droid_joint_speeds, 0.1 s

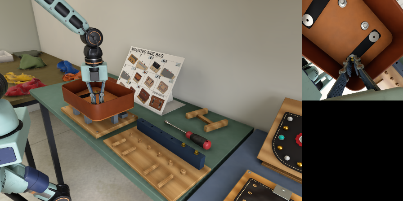R joints 6 6 15 128 -2 46 -69, 372 52 101, 0 0 -100, 98 -17 0, 9. Torso joints 320. Base. Camera 276 -727 477, 36 84 -41, 92 -39 2

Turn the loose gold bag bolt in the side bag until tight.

[-0.13, 0.00, -0.17, 0.00, 0.08, 0.00, 1.91, 1.00, 0.000, 0.000, 0.000, 0.00]
